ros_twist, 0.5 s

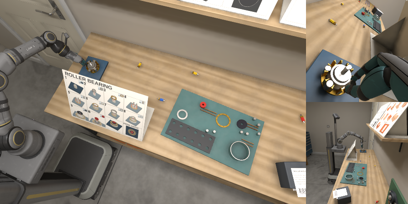R 566 -60 957, 17 -4 -98, -25 -97 0, 4, tips 14 26 105, 14 48 106, 5 38 54. Base. Camera 166 -696 1871, 32 18 -93, 36 -93 -5

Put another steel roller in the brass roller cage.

twist: {linear: {x: 0.002, y: -0.004, z: -0.034}, angular: {x: 0.01, y: 0.02, z: 0.00}}
gripper: {position: 0.000}
thumb: {thumb_x: 0.000, thumb_y: 0.000, thumb_z: 0.000}
index: {index_x: 0.000, index_y: 0.000, index_z: 0.000}
middle: {middle_x: 0.000, middle_y: 0.000, middle_z: 0.000}
cmd_vel: {linear: {x: 0.000, y: 0.000}, angular: {z: 0.000}}
